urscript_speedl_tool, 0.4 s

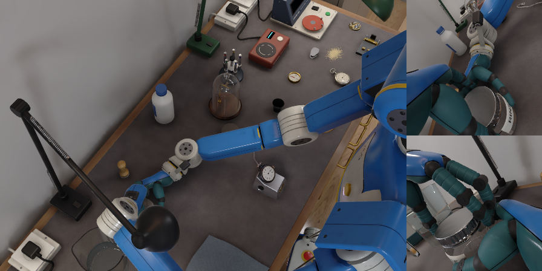R -176 1280 534, -11 31 -94, -99 0 12, 71, tips 15 6 125, 24 93 127, 6 92 125. L -179 1236 534, 0 100 1, -9 1 -100, 89, tips 20 6 124, 22 -99 126, 5 -97 125. Camera 1309, -1 85 53, 100 1 0

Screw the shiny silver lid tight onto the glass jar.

speedl(in_tool([0.000, 0.000, 0.000, 0.00, 0.00, 0.00]), a=5) # right
rq_move(65) # right
set_thumb([-0.004, -0.112, 0.022]) # right
set_index([0.002, 0.045, -0.002]) # right
set_middle([0.001, 0.065, 0.009]) # right
speedl(in_tool([0.001, 0.000, -0.030, 0.00, 0.00, 0.01]), a=5) # left
rq_move(25) # left
set_thumb([-0.001, -0.004, -0.001]) # left
set_index([0.001, 0.005, 0.001]) # left
set_middle([0.000, 0.000, 0.000]) # left
